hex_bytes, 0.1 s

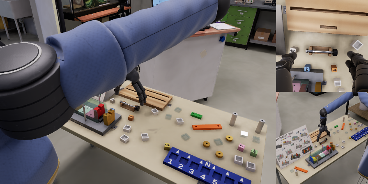R -36 644 979, 0 100 0, 86 0 -51, 152, tips 0 -89 177, 15 87 178, -15 86 178. Base. Camera 727, 1 53 85, 100 -2 0

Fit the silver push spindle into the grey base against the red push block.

8048068778017FC81C10980086C7FE80079280080078C800800800800
